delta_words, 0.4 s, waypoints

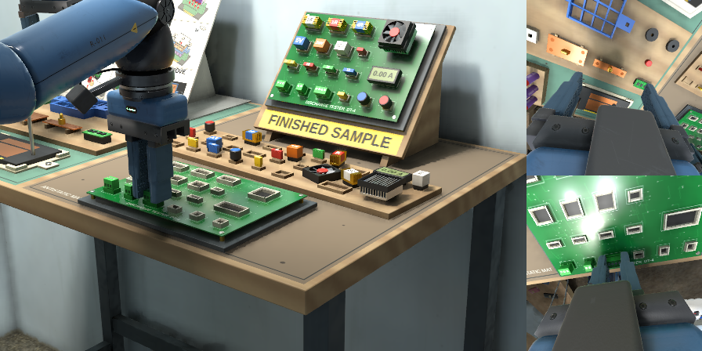R -145 358 983, 0 100 0, 77 0 -63, 21. L -337 260 1371, 5 100 7, 90 -2 -44, 94. Base. Camera 1217, -1 33 94, 100 2 0

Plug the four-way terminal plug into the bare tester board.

R up 1 tipaway 0 open 15 L right 0 tipnear 1
